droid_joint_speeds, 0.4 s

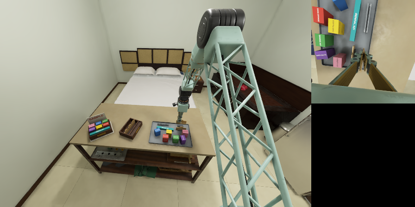R joints -3 49 106 0 25 -85, 795 44 899, 1 0 -100, 100 -3 1, 4. Torso joints 223. Camera 67 217 1665, 79 7 -61, 8 -100 0

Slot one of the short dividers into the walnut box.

[-0.14, -0.14, -0.01, -0.04, 0.15, 0.23, 1.00, 0.000]
